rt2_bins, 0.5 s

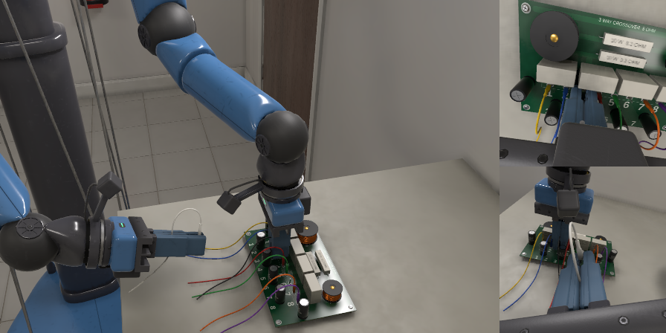R 525 181 972, 11 96 -27, 93 0 38, 5. L 501 330 882, 1 1 -100, 99 -16 1, 5. Camera 1047 53 1502, -75 31 -59, 38 92 0

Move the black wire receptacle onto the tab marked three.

0 128 128 128 128 128 128 255 127 128 121 128 128 128 255
